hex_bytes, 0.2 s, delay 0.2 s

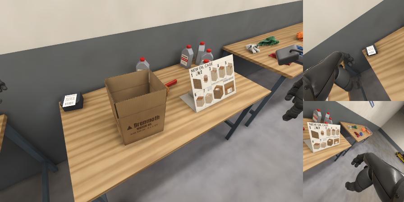R 366 263 256, 9 99 11, 64 -14 75, 58, tips 15 10 125, 24 83 125, 6 83 125, -10 40 66, -22 39 60. L -534 319 374, 12 99 7, 52 0 -85, 58, tips 15 -11 124, 23 -83 126, 6 -84 126, -10 -41 66, -22 -39 60. Base. Head 0 43. Camera 1484, 0 69 73, 100 0 0

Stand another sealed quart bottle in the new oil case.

8017FB7FD7F680280063E8008008008008008008008008008008008008008008007FB80080080080080064B80080080080080080080080080080080080080080080088079F7EC800800
